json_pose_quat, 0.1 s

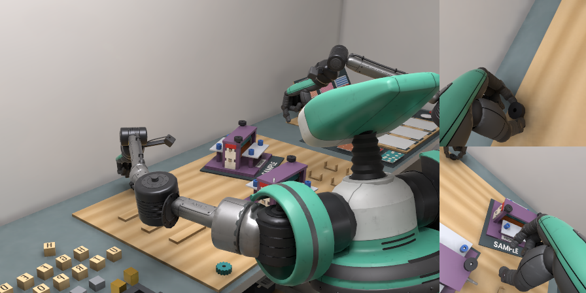R 580 -161 1051, 0 0 -100, 91 42 0, 20, tips 15 22 124, 15 71 125, 7 43 74, -10 40 66, -21 40 59. L 770 262 845, 0 0 -100, -97 24 0, 13, tips 15 -27 124, 15 -65 126, 7 -43 74, -10 -40 66, -22 -39 60. Base. Camera -663 769 1566, 82 -45 -37, -47 -88 2
{"right": {"position": [0.580, -0.161, 1.051], "rotation": [0.000, 0.540, 0.842, -0.001], "gripper": 0.020, "thumb": [0.015, 0.022, 0.124], "index": [0.015, 0.071, 0.125], "middle": [0.007, 0.043, 0.074], "ring": [-0.010, 0.040, 0.066], "little": [-0.021, 0.040, 0.059]}, "left": {"position": [0.770, 0.262, 0.845], "rotation": [0.000, 0.616, -0.787, -0.002], "gripper": 0.013, "thumb": [0.015, -0.027, 0.124], "index": [0.015, -0.065, 0.126], "middle": [0.007, -0.043, 0.074], "ring": [-0.010, -0.040, 0.066], "little": [-0.022, -0.039, 0.060]}, "base": [0.000, 0.000, 0.000]}

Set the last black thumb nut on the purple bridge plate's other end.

{"right": {"thumb": [0.016, 0.022, 0.124], "index": [0.015, 0.070, 0.125]}, "left": {"position": [0.770, 0.262, 0.844], "gripper": 0.000, "thumb": [0.015, -0.030, 0.124], "index": [0.015, -0.060, 0.124], "middle": [0.007, -0.044, 0.073], "little": [-0.021, -0.039, 0.059]}}
